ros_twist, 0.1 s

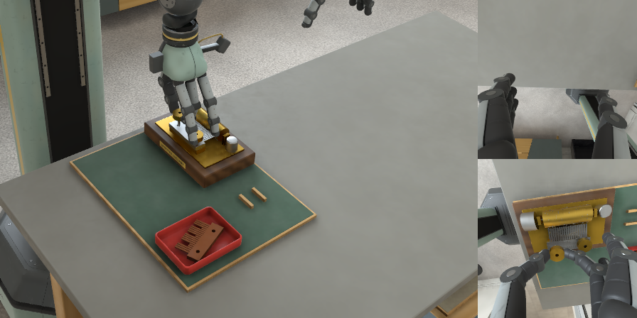R 408 20 94, 4 0 -100, 100 0 4, 18, tips 0 -19 145, 23 77 145, 0 16 146, -23 77 145. L 375 417 178, 0 0 -100, 0 -100 0, 126, tips 0 76 145, 23 -74 147, 0 -74 147, -23 -74 147. Base. Camera 1219 -528 830, -57 50 -65, 59 80 8

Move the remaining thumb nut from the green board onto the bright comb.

right_twist: {linear: {x: 0.001, y: 0.002, z: -0.017}, angular: {x: 0.00, y: 0.00, z: 0.00}}
right_gripper: {position: 0.003}
right_thumb: {thumb_x: 0.000, thumb_y: 0.000, thumb_z: 0.000}
right_index: {index_x: 0.000, index_y: 0.000, index_z: 0.000}
right_middle: {middle_x: 0.000, middle_y: 0.000, middle_z: 0.000}
right_ring: {ring_x: 0.000, ring_y: 0.000, ring_z: 0.000}
left_twist: {linear: {x: 0.000, y: 0.000, z: 0.000}, angular: {x: 0.00, y: 0.00, z: 0.00}}
left_gripper: {position: 0.126}
left_thumb: {thumb_x: 0.000, thumb_y: 0.000, thumb_z: 0.000}
left_index: {index_x: 0.000, index_y: 0.000, index_z: 0.000}
left_middle: {middle_x: 0.000, middle_y: 0.000, middle_z: 0.000}
left_ring: {ring_x: 0.000, ring_y: 0.000, ring_z: 0.000}
cmd_vel: {linear: {x: 0.000, y: 0.000}, angular: {z: 0.00}}
